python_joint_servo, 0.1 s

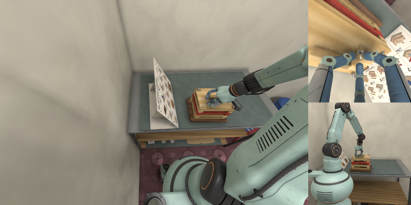R joints 34 15 126 42 37 -160, 383 -145 193, 27 26 -93, -8 97 24, 20, tips 0 -17 147, 15 9 146, -16 9 147. Torso joints 319. Base. Camera 38 206 737, 54 -3 -84, -5 -100 0
arm.servo_j([0.585, 0.267, 2.207, 0.728, 0.647, -2.795])
arm.gripper.move(0.020)
arm.move_thumb(0.000, -0.017, 0.147)
arm.move_index(0.015, 0.009, 0.146)
arm.move_middle(-0.016, 0.009, 0.147)
torso.move(0.319)
base.move(0.000, 0.000, 0.000)

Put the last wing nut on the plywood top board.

arm.servo_j([0.516, 0.257, 2.178, 0.518, 0.626, -2.542])
arm.gripper.move(0.021)
arm.move_thumb(0.000, -0.019, 0.147)
arm.move_middle(-0.017, 0.009, 0.147)
